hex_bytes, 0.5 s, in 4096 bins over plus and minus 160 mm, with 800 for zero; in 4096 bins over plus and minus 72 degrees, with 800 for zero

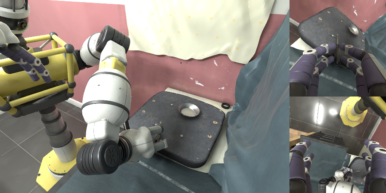R -445 300 445, 0 100 0, 24 0 97, 202, tips 29 -117 235, 29 116 235, -29 116 235, -29 -116 235. L 38 560 472, 47 57 68, 85 -49 -18, 11, tips 29 19 235, 29 -18 235, -29 -24 236, -29 22 236. Camera 672, 0 58 82, 100 0 0

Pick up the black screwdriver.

8037FD8008008008010008008008008008008008008008008008008009B4ADE85583A6638ABF0F8008008008008008008008387E78007D27E8
